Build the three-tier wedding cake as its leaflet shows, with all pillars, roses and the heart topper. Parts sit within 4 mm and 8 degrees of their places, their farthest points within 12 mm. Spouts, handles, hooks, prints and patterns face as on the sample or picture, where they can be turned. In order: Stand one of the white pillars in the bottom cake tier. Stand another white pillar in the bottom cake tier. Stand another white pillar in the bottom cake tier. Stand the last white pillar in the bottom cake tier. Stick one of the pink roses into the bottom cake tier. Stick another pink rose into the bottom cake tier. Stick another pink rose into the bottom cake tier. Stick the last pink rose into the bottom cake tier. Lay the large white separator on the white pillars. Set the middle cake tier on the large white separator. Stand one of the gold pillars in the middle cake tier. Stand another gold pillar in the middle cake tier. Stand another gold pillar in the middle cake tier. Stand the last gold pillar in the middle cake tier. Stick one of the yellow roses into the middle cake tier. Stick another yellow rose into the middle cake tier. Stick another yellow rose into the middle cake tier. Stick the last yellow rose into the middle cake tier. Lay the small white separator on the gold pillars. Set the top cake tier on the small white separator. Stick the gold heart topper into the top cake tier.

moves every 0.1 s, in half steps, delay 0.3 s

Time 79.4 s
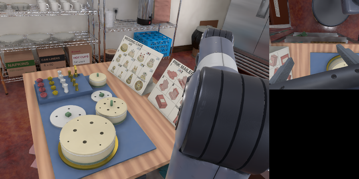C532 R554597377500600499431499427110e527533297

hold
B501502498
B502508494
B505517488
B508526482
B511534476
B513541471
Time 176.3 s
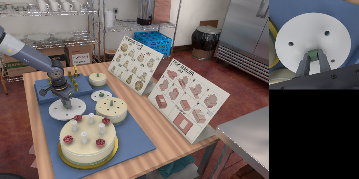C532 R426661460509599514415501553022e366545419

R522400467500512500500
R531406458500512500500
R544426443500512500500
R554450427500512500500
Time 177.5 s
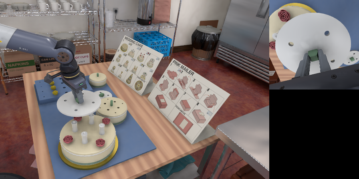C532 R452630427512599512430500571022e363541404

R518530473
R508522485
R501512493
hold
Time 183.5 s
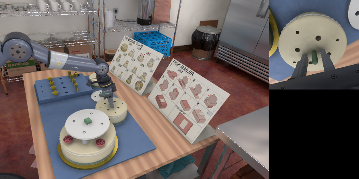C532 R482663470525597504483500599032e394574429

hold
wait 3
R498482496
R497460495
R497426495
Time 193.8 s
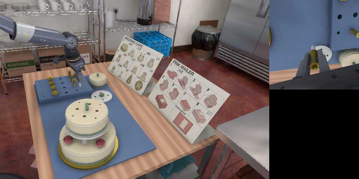C532 R438640487514598511438500579020e366549429

R541458409500522500500
R543458409500522500500
R543458409498522501500
R542458407498522501500
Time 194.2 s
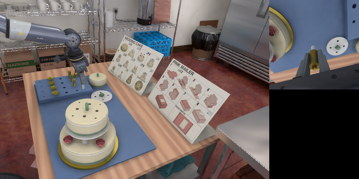C532 R447630467515598509453500588020e365545420

R540458408499522498500
R540460408499522498500
R542462407500522500500
R543466406500522500500
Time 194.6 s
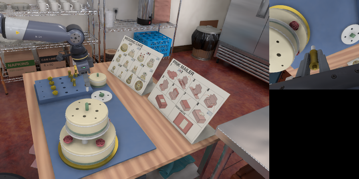C532 R456620448516599505468500595020e367544413

R542476407500518500500
R538488413500512500500
R532506429500506500500
R522524449
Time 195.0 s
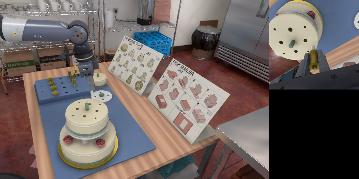C532 R466612428517598503484500599020e370545406

R510528471499502498500
R502524486
R500514496500500500500
hold
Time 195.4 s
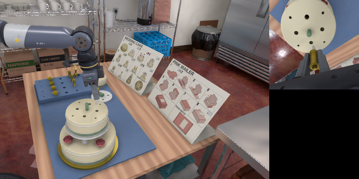C532 R472614415517599502489500599020e376548402

hold
hold
R498512496
R498522496
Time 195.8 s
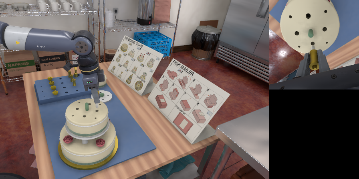C532 R472616415517598502489500599020e376549401

R500524496
R500524496
R498524496
R498526496
R498534496
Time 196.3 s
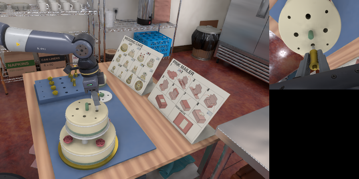C532 R472620415517598502489500599020e377549401

R498552496
R498566496
R500570496
R498558496
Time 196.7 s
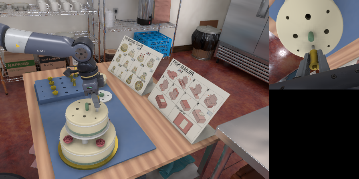C532 R472622415519598502489500599020e377549401

R498538496
R498520496
R498508496
R498504496
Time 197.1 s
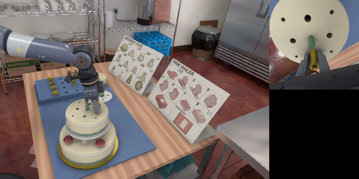C532 R472629415518598502489500599020e379550401

hold
hold
R498504496500500500511
hold
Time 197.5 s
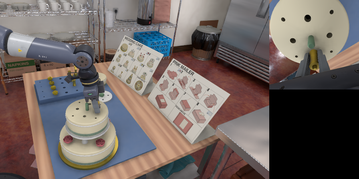C532 R472629415518598502489500599020e378550401

hold
hold
R498490496
R498474496
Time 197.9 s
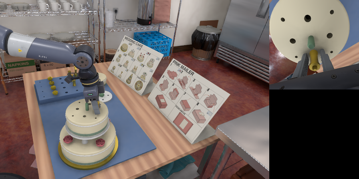C532 R472629415518598502489500599031e378550402

R498454496
R498436496
R495434503
R486448518
